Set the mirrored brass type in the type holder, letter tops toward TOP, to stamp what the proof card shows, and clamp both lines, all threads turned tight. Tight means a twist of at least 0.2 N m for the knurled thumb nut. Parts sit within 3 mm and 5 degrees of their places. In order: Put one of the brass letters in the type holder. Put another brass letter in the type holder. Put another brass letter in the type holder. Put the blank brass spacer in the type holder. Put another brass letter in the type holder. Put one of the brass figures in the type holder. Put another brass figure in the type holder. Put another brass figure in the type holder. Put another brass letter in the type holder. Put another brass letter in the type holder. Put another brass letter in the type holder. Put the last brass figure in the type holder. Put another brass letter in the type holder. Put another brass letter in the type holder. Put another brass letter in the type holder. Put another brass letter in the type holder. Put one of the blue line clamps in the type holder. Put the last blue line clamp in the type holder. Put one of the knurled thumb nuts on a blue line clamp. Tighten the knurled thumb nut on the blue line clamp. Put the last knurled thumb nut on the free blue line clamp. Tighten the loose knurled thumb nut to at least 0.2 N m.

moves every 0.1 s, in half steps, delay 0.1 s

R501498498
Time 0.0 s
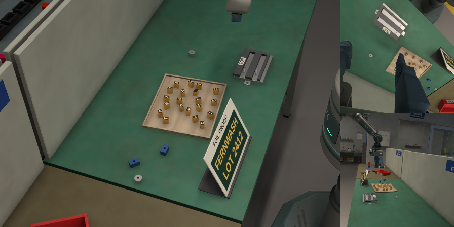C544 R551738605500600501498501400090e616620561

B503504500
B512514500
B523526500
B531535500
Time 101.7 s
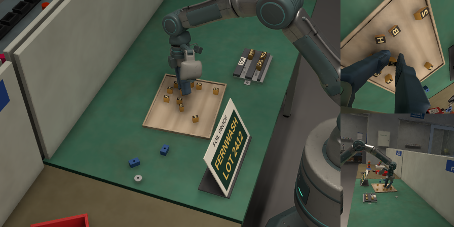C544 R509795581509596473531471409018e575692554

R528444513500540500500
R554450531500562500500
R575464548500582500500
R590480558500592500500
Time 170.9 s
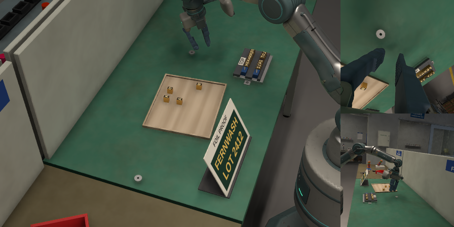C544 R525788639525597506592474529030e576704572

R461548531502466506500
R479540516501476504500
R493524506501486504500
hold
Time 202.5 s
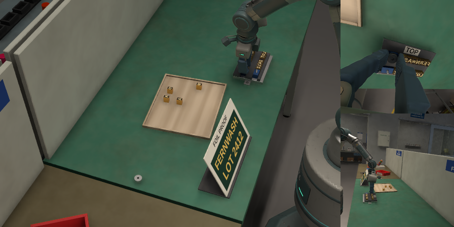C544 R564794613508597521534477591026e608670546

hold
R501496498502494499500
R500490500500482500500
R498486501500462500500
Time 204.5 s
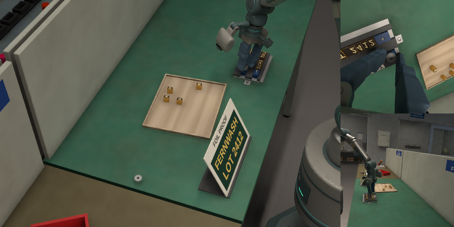C544 R559793607482597485425477438027e612672554

hold
R501500498
hold
hold
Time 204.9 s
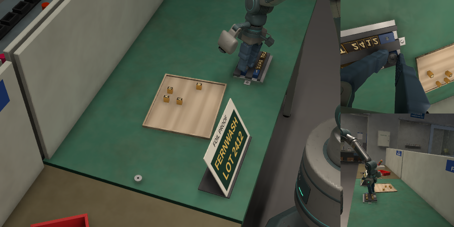C544 R560794608483597485426477437022e611672555

R497498495501508502500
R498498499501524502500
R499498502500546500500
R497498505500576500500
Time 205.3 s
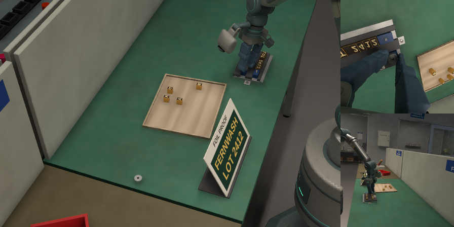C544 R560794608480597488417477449022e612672554

R498500509500598500500
R502502508500608500500
R506502507499608498500
R509504504499604498500
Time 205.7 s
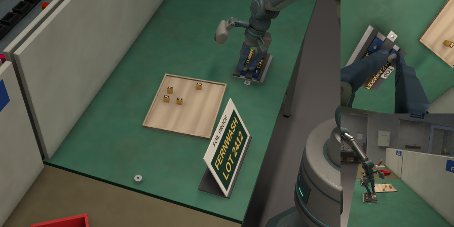C544 R560794611478597506406477525022e614669549

R513504501499600498500
R512504499500598500500
R514504498499596498500
R514506498499594498500
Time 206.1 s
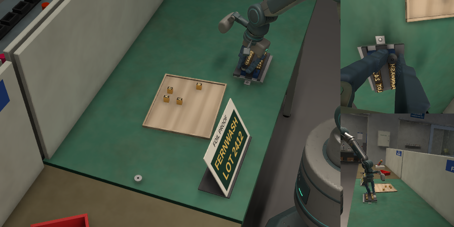C544 R560794612484597518436476573022e614668545

R515506496499592498500
R515506494499594498500
R514506492499600498500
R514506490499598498500
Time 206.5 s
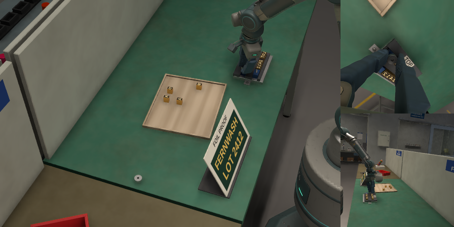C544 R562794613498597524494476597022e611669544

R513506488499578498500
R511506487498554499500
R507506488498528499500
hold
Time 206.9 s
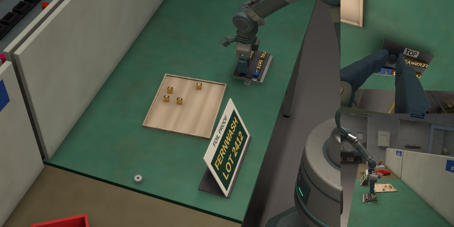C544 R563794613508597523532476592022e608670546

hold
R504500493498502501510
R508496498498502501505
R508492498
R506488498
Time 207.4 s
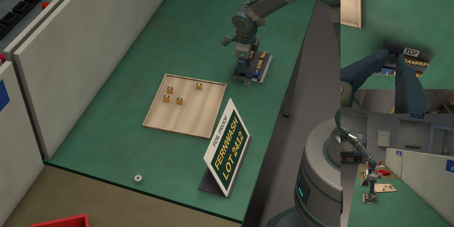C544 R564793613508597522533476591027e608670546

R502482499
R499474498
R491466490500498500500
R481462476500492500500
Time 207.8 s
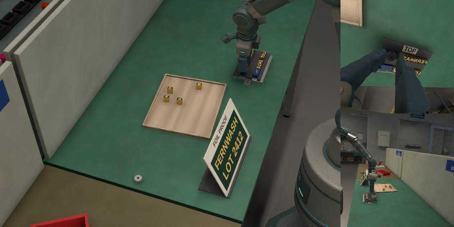C544 R563789612508597522533477592027e610669544

R462470450500486500500
R445482428500480500500
R430492411500476500500
R424496404500474500500
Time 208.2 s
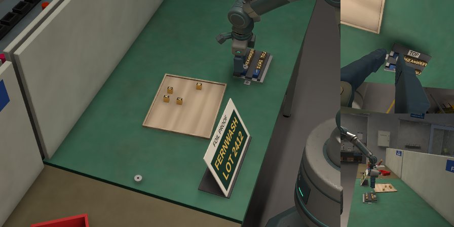C544 R554785602506597523522476595027e609667537

R421498401498474501500
R421498399498474501504
R421498399498474501500
R418498398499472502500
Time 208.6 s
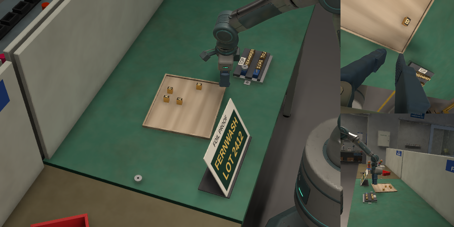C544 R538784581502597524504476597027e604667530

R419498400499472502500
R421500399499474502500
R421498399498474501500
R420500397498472501500
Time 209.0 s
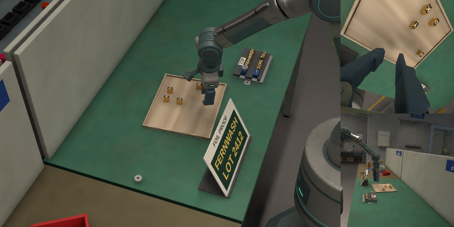C544 R521784561497597524485476596031e597669524

R418498398498472501500
R418500398499474502500
R419500400499474502500
R421500399498472501500
